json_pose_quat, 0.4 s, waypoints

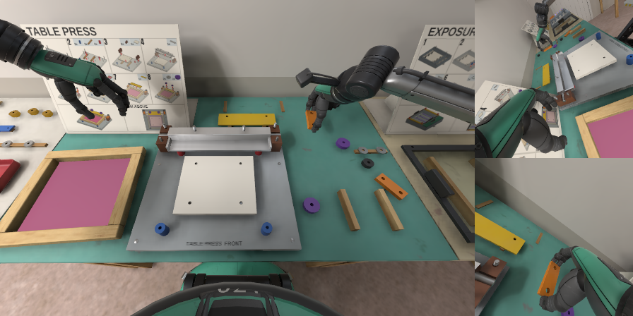R 536 -223 87, 0 0 -100, 99 -12 1, 70, tips 15 6 124, 24 90 125, 7 90 125, -10 43 56, -22 42 51. L 481 323 156, -1 0 -100, -26 97 1, 59, tips 15 -10 125, 24 -84 126, 6 -84 125, -10 -40 66, -21 -39 60. Base. Head 0 46. Camera 144 0 440, 57 0 -82, 0 -100 0
{"right": {"position": [0.536, -0.223, 0.087], "rotation": [0.003, 0.748, 0.663, 0.000], "gripper": 0.070, "thumb": [0.015, 0.006, 0.124], "index": [0.024, 0.090, 0.125], "middle": [0.007, 0.090, 0.125], "ring": [-0.010, 0.043, 0.056], "little": [-0.022, 0.042, 0.051]}, "left": {"position": [0.481, 0.323, 0.156], "rotation": [0.004, 0.132, -0.991, -0.003], "gripper": 0.059, "thumb": [0.015, -0.010, 0.125], "index": [0.024, -0.084, 0.126], "middle": [0.006, -0.084, 0.125], "ring": [-0.010, -0.040, 0.066], "little": [-0.021, -0.039, 0.060]}, "base": [0.000, 0.000, 0.000], "head": [0.001, 0.808]}

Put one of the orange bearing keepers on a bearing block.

{"right": {"position": [0.499, -0.127, 0.115], "rotation": [0.000, 0.710, 0.704, -0.005], "gripper": 0.055, "thumb": [0.016, 0.017, 0.124], "index": [0.023, 0.084, 0.126], "middle": [0.006, 0.084, 0.125], "ring": [-0.011, 0.044, 0.055], "little": [-0.021, 0.041, 0.051]}, "left": {"thumb": [0.015, -0.010, 0.124], "index": [0.024, -0.084, 0.125]}}
